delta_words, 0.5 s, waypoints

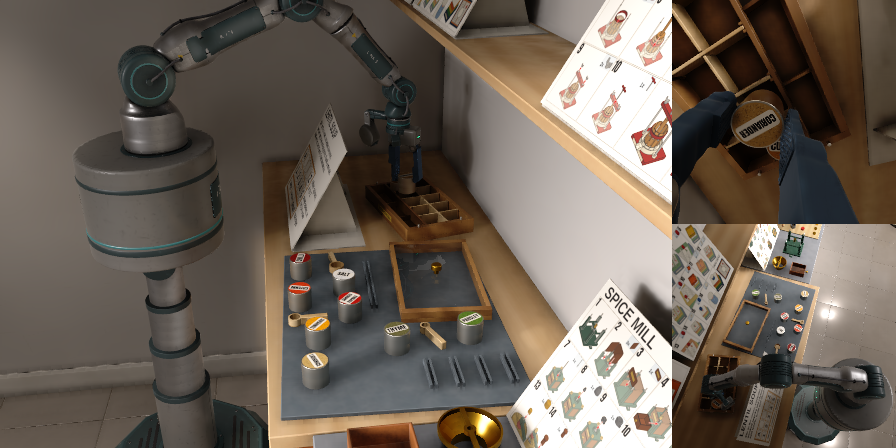R 149 755 1866, -1 100 0, -89 -1 46, 49. Base. Camera 847, -2 43 90, 100 4 0

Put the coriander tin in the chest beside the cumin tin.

R down 33 tipaway 0 close 10 B500501500
